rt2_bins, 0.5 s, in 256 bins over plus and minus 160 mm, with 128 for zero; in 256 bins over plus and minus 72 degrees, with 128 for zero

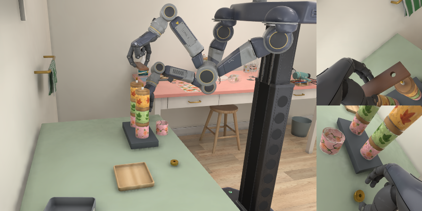R 498 -187 855, 0 0 -100, 77 63 1, 42, tips 15 18 124, 24 76 126, 7 75 125, -10 40 66, -21 39 60. L 579 -5 1139, -1 1 -100, -100 2 1, 31, tips 14 -24 124, 23 -70 125, 7 -70 125, -10 -42 56, -22 -42 51. Base. Camera 838 1118 1344, -28 -91 -32, -96 28 3

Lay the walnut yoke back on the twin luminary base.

0 128 128 128 128 128 128 143 128 128 128 128 128 128 128 128 128 128 128 128 128 128 128 128 126 125 128 128 128 210 128 128 128 128 128 128 127 128 129 127 127 128 128 128 128 128 128 128
